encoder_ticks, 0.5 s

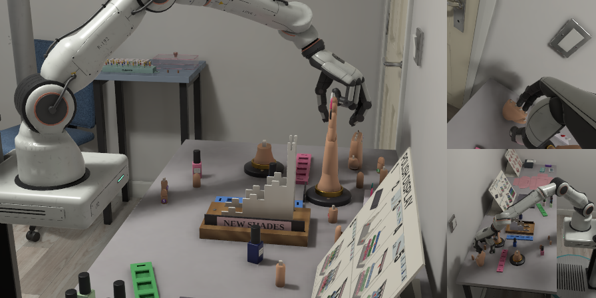R joints -38 42 68 -48 55 46, 718 422 143, -1 1 -100, 100 -8 -1, 52, tips 21 30 176, 34 103 178, 9 103 178, -14 57 94, -30 55 85. Torso joints 482. Base. Camera 690 -1248 627, -17 93 -33, 98 17 -1
1617,2525,2820,1507,2668,2575,52,21,30,176,34,103,178,9,103,178,-14,57,94,-30,55,85,482,0,0,2048

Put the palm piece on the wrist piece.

1643,2606,2703,1505,2695,2549,52,21,30,176,34,103,178,9,103,177,-15,57,94,-30,55,85,482,0,0,2048
